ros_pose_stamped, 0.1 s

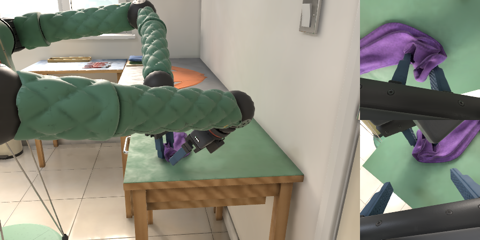R 749 -299 835, -49 45 -74, 67 74 0, 106. L 691 -213 800, 7 9 -99, -67 -73 -11, 33. Base. Camera 671 -1067 1220, 7 93 -35, 100 -8 0
right_pose: {position: {x: 0.7489, y: -0.2993, z: 0.8352}, orientation: {x: -0.337, y: -0.871, z: -0.129, w: 0.334}}
right_gripper: {position: 0.1062}
left_pose: {position: {x: 0.6915, y: -0.2130, z: 0.7996}, orientation: {x: -0.931, y: 0.360, z: -0.019, w: 0.054}}
left_gripper: {position: 0.0331}
base: {forward: 0.0000, left: 0.0000, turn_left: 0.000}

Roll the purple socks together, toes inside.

right_pose: {position: {x: 0.7490, y: -0.2991, z: 0.8351}, orientation: {x: -0.338, y: -0.871, z: -0.129, w: 0.334}}
left_pose: {position: {x: 0.6886, y: -0.2162, z: 0.8005}, orientation: {x: -0.930, y: 0.360, z: -0.024, w: 0.066}}
left_gripper: {position: 0.0294}
base: {forward: 0.0001, left: -0.0001, turn_left: 0.000}
